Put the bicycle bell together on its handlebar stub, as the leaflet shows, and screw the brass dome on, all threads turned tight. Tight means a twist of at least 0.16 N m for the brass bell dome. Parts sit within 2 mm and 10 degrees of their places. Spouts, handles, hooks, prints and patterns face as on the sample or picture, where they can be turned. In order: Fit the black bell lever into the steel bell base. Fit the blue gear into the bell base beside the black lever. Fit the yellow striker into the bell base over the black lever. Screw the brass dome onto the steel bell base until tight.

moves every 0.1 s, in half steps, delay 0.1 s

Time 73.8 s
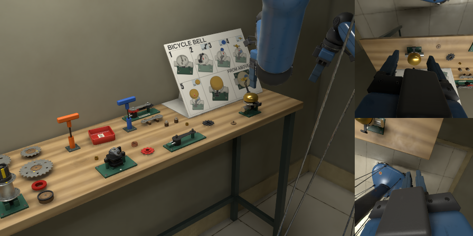C525 R627619580469594516544500590014e656587495 L576617563500600500409500458077e566575486

hold
hold
hold
hold
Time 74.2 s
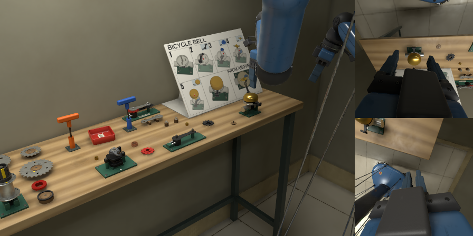C525 R627619580469594516544500590014e656587495 L576617563500600500409500458077e566575486

hold
hold
hold
hold
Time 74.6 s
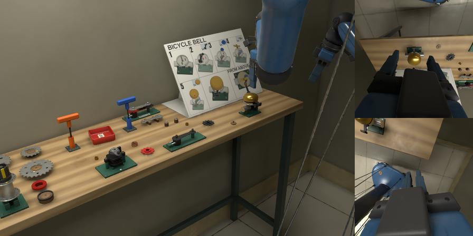C525 R627619580469594516544500590014e656587495 L576617563500600500409500458077e566575486

hold
hold
hold
hold
